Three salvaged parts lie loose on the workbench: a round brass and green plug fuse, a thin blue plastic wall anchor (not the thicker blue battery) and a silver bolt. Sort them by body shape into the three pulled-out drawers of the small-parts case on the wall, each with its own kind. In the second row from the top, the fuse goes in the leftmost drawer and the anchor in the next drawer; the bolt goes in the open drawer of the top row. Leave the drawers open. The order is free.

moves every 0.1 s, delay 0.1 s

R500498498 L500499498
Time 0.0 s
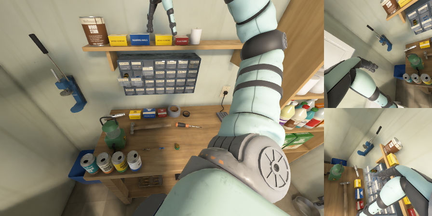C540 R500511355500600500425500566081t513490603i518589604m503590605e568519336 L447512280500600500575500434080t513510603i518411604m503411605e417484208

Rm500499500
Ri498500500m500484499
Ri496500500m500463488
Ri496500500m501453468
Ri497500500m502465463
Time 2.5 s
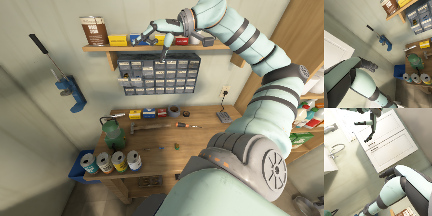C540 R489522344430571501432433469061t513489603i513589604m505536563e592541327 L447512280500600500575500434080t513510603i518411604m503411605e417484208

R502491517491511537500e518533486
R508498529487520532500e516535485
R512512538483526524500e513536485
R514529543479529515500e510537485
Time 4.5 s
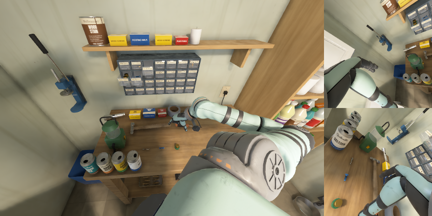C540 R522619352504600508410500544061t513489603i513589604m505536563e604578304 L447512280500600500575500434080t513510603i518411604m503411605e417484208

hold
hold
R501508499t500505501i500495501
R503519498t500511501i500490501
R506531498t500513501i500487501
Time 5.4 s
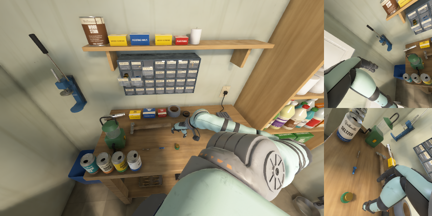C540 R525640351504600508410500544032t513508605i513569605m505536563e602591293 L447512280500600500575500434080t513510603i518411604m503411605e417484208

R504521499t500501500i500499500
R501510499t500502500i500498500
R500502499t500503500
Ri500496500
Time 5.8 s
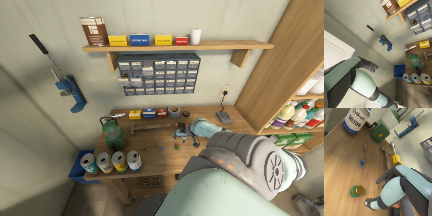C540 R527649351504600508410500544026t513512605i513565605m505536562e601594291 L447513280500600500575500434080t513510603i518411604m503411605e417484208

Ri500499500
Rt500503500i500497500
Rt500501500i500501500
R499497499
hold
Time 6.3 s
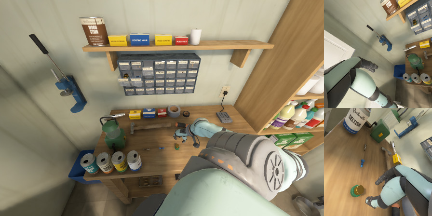C540 R527649351504600508410500544022t513515605i513563605m505536562e601594291 L447513280500600500575500434080t513510603i518411604m503411605e417484208

R499497499
R499498499
hold
hold
R498507498
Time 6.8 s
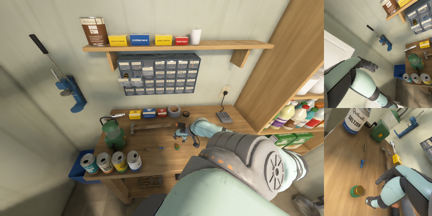C540 R527648351504600508410500544022t513515605i513564605m505536562e601594291 L447513280500600500575500434080t513510603i518411604m503411605e417484208

R496516497
R495521496
R495523496
R496520497
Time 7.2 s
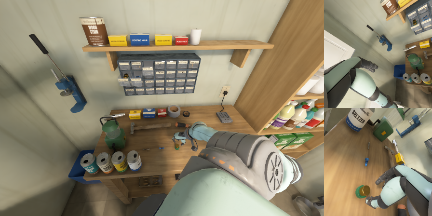C540 R525658350504600508410500544022t513515605i513564605m505536562e598599289 L447513280500600500575500434080t513510603i518411604m503411605e417484208

R498514498
R499506499
R499501499
hold
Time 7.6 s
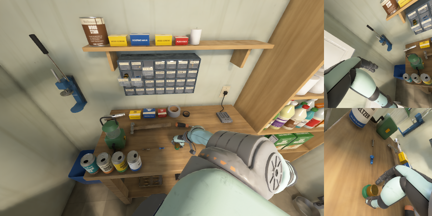C540 R525662349504600508410500544022t513515605i513564605m505536562e596601289 L447513280500600500575500434080t513510603i518411604m503411605e417484208

hold
Rt500503500i500497500
Rt500505500i500495500
hold
Rt500505500i500495500
Rt500504500i500495500
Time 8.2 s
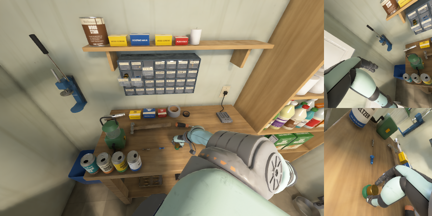C540 R525662349504600508410500544016t513520605i513559605m505536562e596601289 L447513280500600500575500434080t513510603i518411604m503411605e417484208

Rt500505500i500495500
Rt500505500i500495500
Rt500502499i500498499
Rt500506498i500494498m500500499
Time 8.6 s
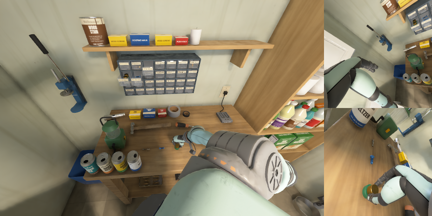C540 R525662349504600508410500544011t513523605i513556606m505536562e596601289 L447513280500600500575500434080t513510603i518411604m503411605e417484208

Rt500509497i501490497m500500497
R499497499i501491498
R499487499t500509498i501491498m500500497
R498476499m500500497e505493502
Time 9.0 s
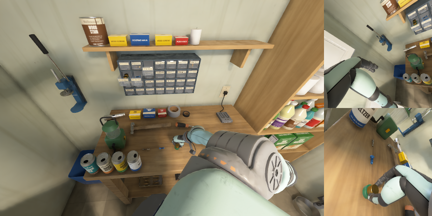C540 R525661349504600508410500544010t513523604i513555605m505536559e597600289 L447513280500600500575500434080t513510603i518411604m503411605e417484208

R493464501e505492508
R487455505501501500500t501509498m500500497
R479453508502503500500
R473454512502503500500
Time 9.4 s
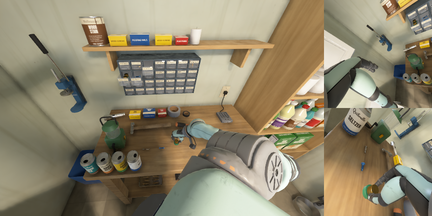C540 R521644351504599509411499545010t513523604i513555605m505536556e598596296 L447512280500600500575500434080t513510603i518411604m503411605e417484208

R470455513502503500500m500501498
R468456513502503500500e484493543
R468456513502504500500e480490545
R469456513502504500500
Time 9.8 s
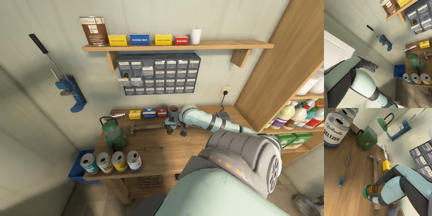C540 R508625357505599512413498549010t513523604i513555605m505537554e591592315 L447512280500600500575500434080t513510603i518411604m503411605e417484208

R469456513503503500500
R469456512503503500500
R470456512502504501500
R470456513502504501500e469470536
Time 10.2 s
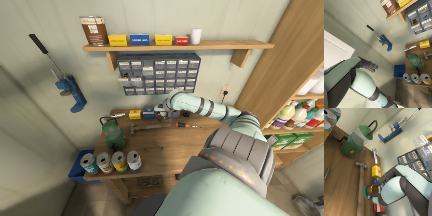C540 R495607363507599516416497554010t513523604i513555605m505537553e580579335 L447512280500600500575500434080t513510603i518411604m503411605e417484207

R469456512502503500500e469472532
R469455512502503500500e465471529
R469455512503503501500
R469455512503503501500
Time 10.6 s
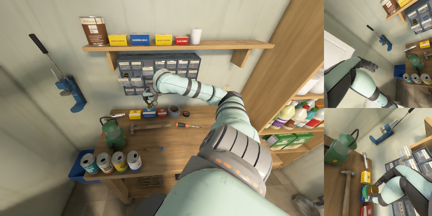C540 R481588370508598518419496559010t513523604i513555605m505537553e565566348 L447512280500600500575500434080t513510603i518411604m503411605e418484207

R469454513503503501500
R469455514503503501500
R468458517502503501500e456490512
R468462522502502501500e453493509
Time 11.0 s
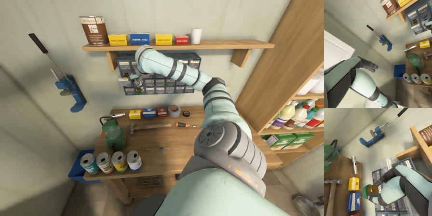C540 R468569377509597521422494563010t513523604i513555605m505537553e547558355 L447512280500600500575500434080t513510603i518411604m503411605e418484207

R467469529503502501500
R468476534503502501500
R471482537
R475489537
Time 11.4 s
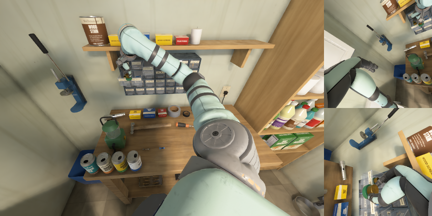C540 R454557391509597522424493565010t513523604i513555605m505537553e527555357 L447512280500600500575500434080t513510603i518411604m503411605e418484207

R481494530502500501500
R488497521
R495499510
hold
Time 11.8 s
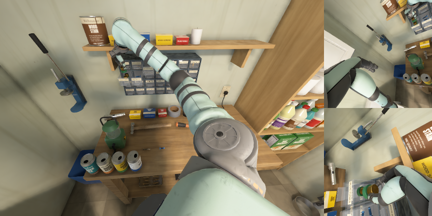C540 R447556403509597522425492565010t513523604i513555605m505537553e519553355 L447512280500600500575500434080t513510603i518411604m503411605e418484207

hold
hold
hold
R499498498
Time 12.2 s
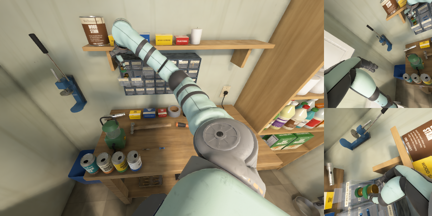C540 R447556404509597523425491565010t513523604i513555605m505537553e518554356 L447512280500600500575500434080t513510603i518411604m503411605e418484207

R499501499499500499500t499509498i501490497m500501499
R499507499497499499500
R500514500494498498500
R500520502492498498500
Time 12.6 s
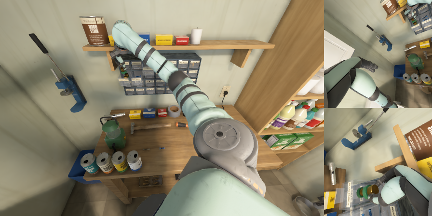C540 R447560404510598519423496564011t512523604i513555605m505538553e518555355 L447512280500600500575500434080t513510603i518411604m503411605e418484207

R500523502493500499500
R501523502495503501500
R501519501496505502500
R501513500498505502500
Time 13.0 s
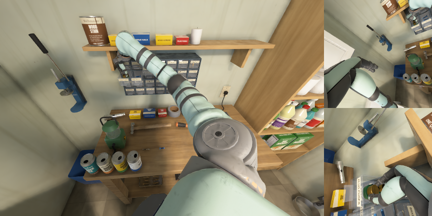C540 R447570406510599509426501567011t512523604i513555605m505538553e518559355 L447512280500600500575500434080t513510603i518411604m503411605e418484207

R501507499499503501500
hold
Rt502510497i502492498
hold
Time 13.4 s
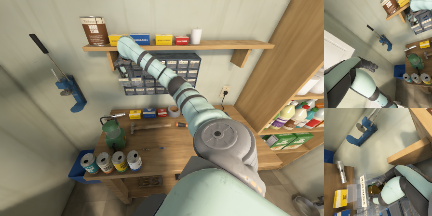C540 R447573406509599508427501569011t511523605i513554605m505538552e518560356 L447512280500600500575500434080t513510603i518411604m503411605e418484208

hold
hold
hold
R501496496
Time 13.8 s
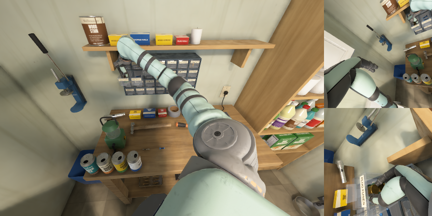C540 R447573406510599508427502569011t512523604i514554605m505538552e518560355 L447512280500600500575500434080t513510603i518411604m503411605e418484207

R501497496
hold
R500498498
hold
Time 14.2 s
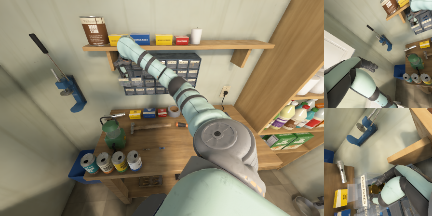C540 R447573406510599508427501569011t512523604i514555605m505538552e518560355 L447512280500600500575500434080t513510603i518411604m503411605e418484207

Rt501508498i500493498
Rt501503499i500497499
Rt500499500i501500500
Rt500499500i501501500
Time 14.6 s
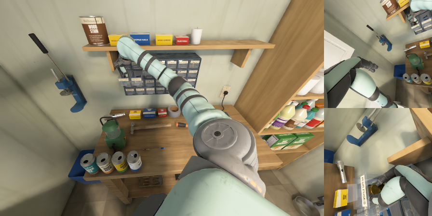C540 R447573406510599508427502569012t513522604i514555605m505538552e518560355 L447512280500600500575500434080t513510603i518411604m503411605e418484207

Rt500498500i501502500
Ri500501500
hold
R500491497501498499500i499501500m500499504
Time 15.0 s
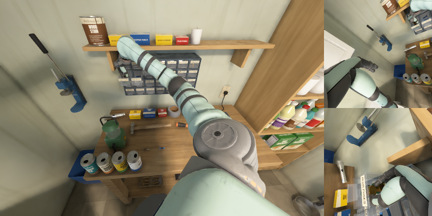C540 R447573406510599508427501569015t512520604i514557605m505538552e518560355 L447512280500600500575500434080t513510603i518411604m503411605e418484207

R499483496502495498500
R499474494505495499500i499501500m500499505
R500467492508497500500m500500505
R503468489508499501500m500500502
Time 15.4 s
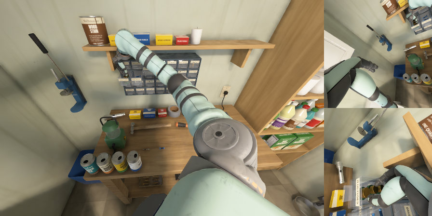C540 R447563404510598516423498564015t512520604i513558605m505537558e518556355 L447512280500600500575500434080t513510603i518411604m503411605e418484207

R506475486508502501500m500500502
R511485478505502501500m500500502
R516493469502501501500
R522502462500502502500m500500502
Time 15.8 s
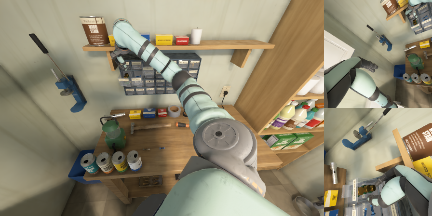C540 R451556396509597524425491565015t512520604i513558605m505537561e525555357 L447512280500600500575500434080t513510603i518411604m503411605e418484207

R526511458498504502500i499501500
R528520460496505503500
R529528464495506504500m500500501e540510496
R528535470495508505500e539514494
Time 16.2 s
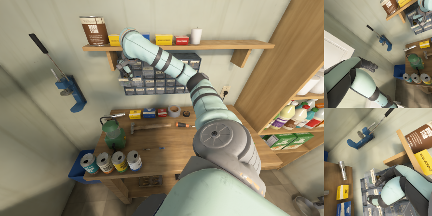C540 R462565379505598520430489571015t512520604i512559605m505537562e542558356 L447513280500600500575500434080t513510603i518411604m503411605e418484207

R526540476494510506500
R525544480493510507500
R525543482494510507500e538514486
R525544482494510506500e535517484
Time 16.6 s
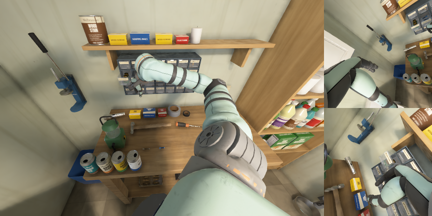C540 R473583370497599512443488581015t512520604i512559605m505537562e560564351 L447512280500600500575500434080t513510603i518411604m503411605e418484207

R525544482495510506500
R525545482495510507500
R525545483495510507500
R525544483495510507500
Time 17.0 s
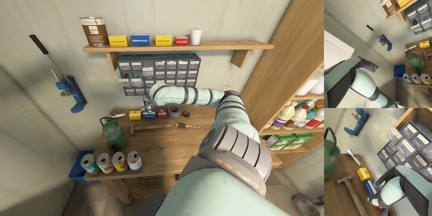C540 R484605363487599506457489590015t512520604i512559605m505537562e574573342 L447513280500600500575500434080t513510603i518411604m503411605e417485208

R524544483495510506500
R524545483495511506500
R525545483495511507500
R525544482495510507500
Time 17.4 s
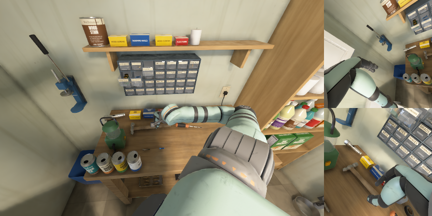C540 R494625356477597501473493596015t512520604i512559605m505537562e585584328 L447513280500600500575500434080t513510603i518411604m503411605e417485208

R525544482495510507500
R524543483495510506500
R523541484496509506500
R518534487497508505500
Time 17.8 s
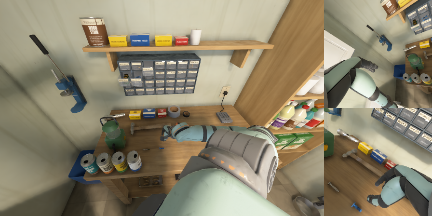C540 R505645349467594498488498599015t512520604i512559605m505537562e594593310 L447513280500600500575500434080t513510603i518411604m503411605e417485208

R513524491498506503500
R507512495499503502500
R501503498
hold
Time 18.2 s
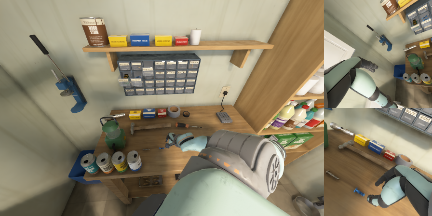C540 R508652346463593498494500600015t512520604i512559605m505537562e596596303 L447513280500600500575500434080t513510603i518411604m503411605e417485208

hold
hold
hold
R500499499
R499500501
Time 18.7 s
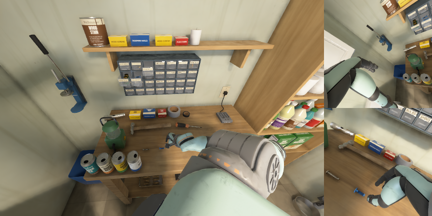C540 R508652346463593498494500600015t512520604i512559605m505537562e596596303 L447513280500600500575500434080t513510603i518411604m503411605e417485208

hold
hold
R494506500
R489515500
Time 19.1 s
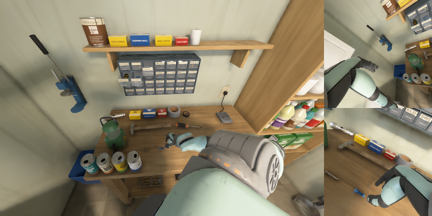C540 R507653347463593498493500600015t512520604i512559605m505537562e594597304 L447513280500600500575500434080t513510603i518411604m503411605e417485208

R488521501500499500500e488516504
R488524501
R491521501
R495514500
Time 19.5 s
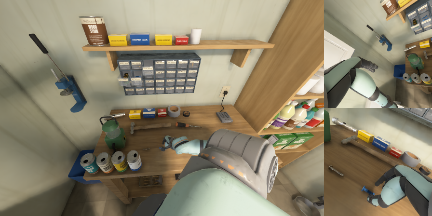C540 R502663348463593497493500600015t512520604i512559605m505537562e589604304 L447512280500600500575500434080t513510603i518411604m503411605e418484208

R498507499
hold
hold
hold
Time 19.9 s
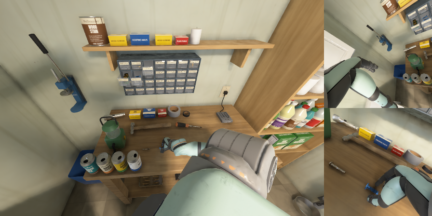C540 R502665348463593497493500600015t512520604i512559605m505537562e588605303 L447512280500600500575500434080t513510603i518411604m503411605e418484208

Rt500502500i500497500
Rt500504500i500495500
Ri500495500
Rt500504500i500495500
Rt500503500i501495500
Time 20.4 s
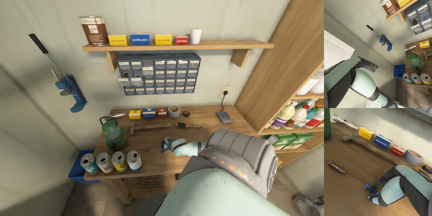C540 R502665348463593497493500600009t513524604i513554605m505537562e588605303 L447512280500600500575500434080t513510603i518411604m503411605e418484208

Rt500503500i501495500
Rt500503500i501495500
Rt500503500i500495500
Rt500500499i500498499
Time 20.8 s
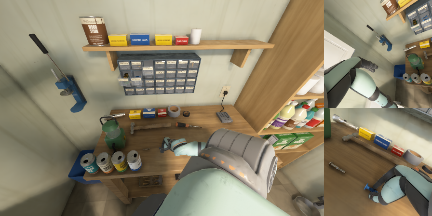C540 R502665348463593497493500600004t513527604i513550606m505537562e588605303 L447512280500600500575500434080t513510603i518411604m503411605e418484208

Rt500504499i500495498m500500499
R499497499t501508498i502492497m500500497
R500487499i501493498
R500476500500499499500t501508498m500500497
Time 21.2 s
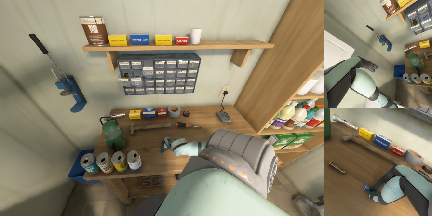C540 R502663348463593497493500600003t513527604i514548605m505537560e589604304 L447512280500600500575500434080t513510603i518411604m503411605e418484208

R497464503501498498500m500500497e505485515
R493453506503496497500e502482523
R488449510504494495500m500500497e496482530
R483450513505492493500e489484535
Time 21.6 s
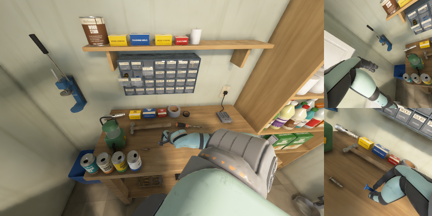C540 R499645351468595499487497599003t513527604i513548605m505537557e589597313 L447512280500600500575500434080t513510603i518411604m503411605e417484208

R480450515506491492500e483483538
R479450515507491492500m500500498e480481538
R479451515507491492500e478478538
R479451514506490492500
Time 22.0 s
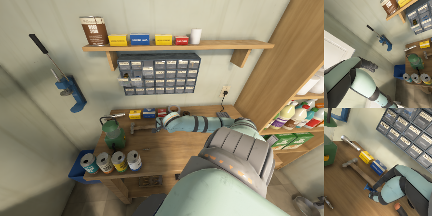C540 R491623358480598505472490596003t513527604i513548605m505537555e581589330 L447512280500600500575500434080t513510603i518411604m503411605e418484208

R480451514506490492500m500501498
R480450515506491492500
R480450515506491492500
R480451514507490492500
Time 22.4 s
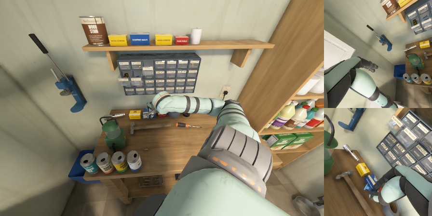C540 R483602365492599512457486589003t513527604i513548605m505538553e570576344 L447512280500600500575500434080t513510603i518411604m503411605e418484208

R480451513507490492500
R480450514506491493500
R480451514506491493500e470482515
R480451515507491493500
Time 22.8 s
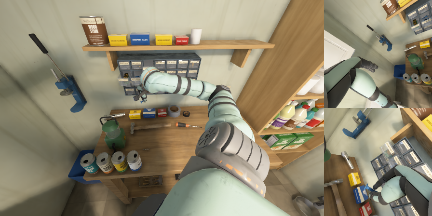C540 R475581372501598520443484581003t513527604i513548605m505538553e558565352 L447512280500600500575500434080t513510603i518411604m503411605e418484207

R481453520507491493500
R482456525506491493500
R485463533505493494500
R487471539505494496500
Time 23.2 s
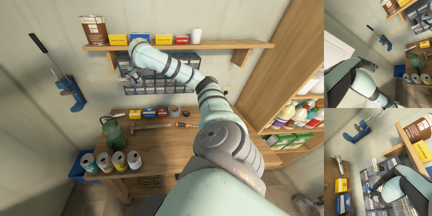C540 R467562385509595529432485571003t513527604i513548605m505538553e544559356 L447512280500600500575500434080t513510603i518411604m503411605e418484207

R491480544504496497500
R494487544503498498500
R497494535
R499498524
